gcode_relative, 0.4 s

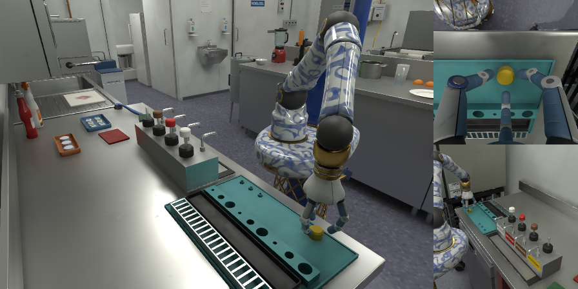R 435 316 947, 0 1 -100, 65 76 0, 48, tips 0 -32 147, 27 16 147, -28 17 147. Base. Camera 993 511 1429, -64 -63 -43, -70 72 -1

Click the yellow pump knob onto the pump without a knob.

G91 G1 X0.8 Y0.5 Z-17.7 A0.0 B0.0 C0.0 S42.4
M100 (thumb) 0.0 0.9 0.0
M100 (index) -1.2 -1.2 0.0
M100 (middle) 0.8 -1.2 0.0
